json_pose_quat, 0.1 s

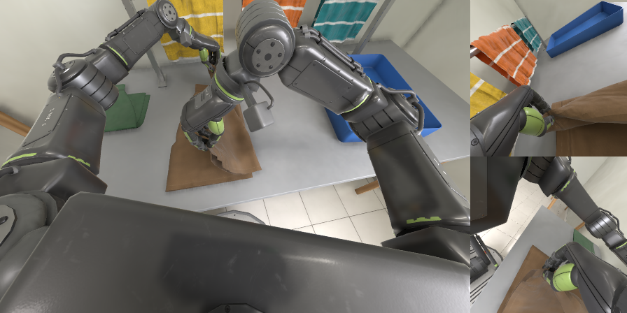R 270 104 199, 0 -5 -100, -26 96 -5, 0, tips 16 47 121, 21 58 126, 5 55 125, -13 51 122, -28 52 109. L 663 199 111, 4 -11 -99, -64 77 -10, 0, tips 14 -43 122, 16 -58 125, 4 -57 126, -13 -51 121, -27 -52 109. Base. Head 10 62. Camera 87 13 507, 46 8 -88, 17 -98 0
{"right": {"position": [0.270, 0.104, 0.199], "rotation": [0.003, 0.131, -0.991, 0.025], "gripper": 0.000, "thumb": [0.016, 0.047, 0.121], "index": [0.021, 0.058, 0.126], "middle": [0.005, 0.055, 0.125], "ring": [-0.013, 0.051, 0.122], "little": [-0.028, 0.052, 0.109]}, "left": {"position": [0.663, 0.199, 0.111], "rotation": [0.000, 0.338, -0.939, 0.056], "gripper": 0.000, "thumb": [0.014, -0.043, 0.122], "index": [0.016, -0.058, 0.125], "middle": [0.004, -0.057, 0.126], "ring": [-0.013, -0.051, 0.121], "little": [-0.027, -0.052, 0.109]}, "base": [0.000, 0.000, 0.000], "head": [0.175, 1.081]}

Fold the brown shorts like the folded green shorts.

{"right": {"position": [0.263, 0.124, 0.182], "rotation": [-0.001, 0.131, -0.991, 0.032], "thumb": [0.019, 0.074, 0.106], "index": [0.020, 0.035, 0.116], "middle": [0.005, 0.045, 0.120]}, "left": {"position": [0.662, 0.206, 0.104], "rotation": [0.000, 0.332, -0.940, 0.074], "thumb": [0.019, -0.072, 0.106], "index": [0.020, -0.036, 0.116], "middle": [0.005, -0.046, 0.120], "ring": [-0.013, -0.051, 0.122]}}
